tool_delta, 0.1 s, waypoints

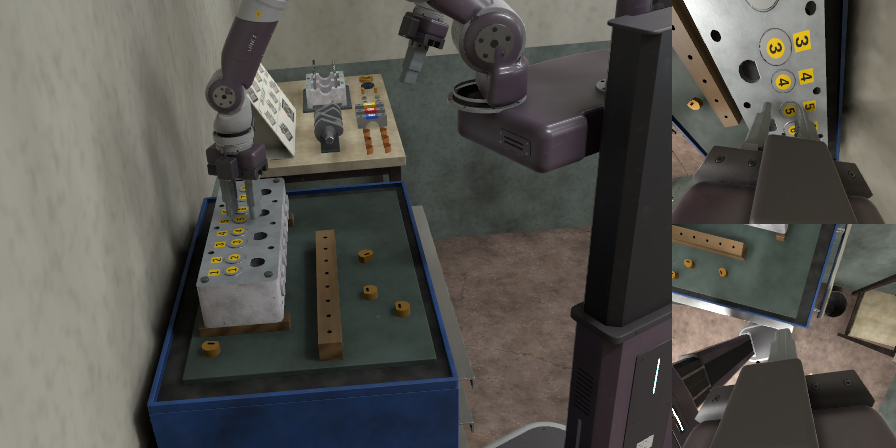R 111 464 1431, -36 92 -18, -45 0 89, 0. L -214 599 1165, -1 100 -1, -93 -1 36, 36. Base. Camera 736, -4 48 87, 100 8 0

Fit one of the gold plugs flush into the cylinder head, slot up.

R500499500 L508437495500500517504 B500500500
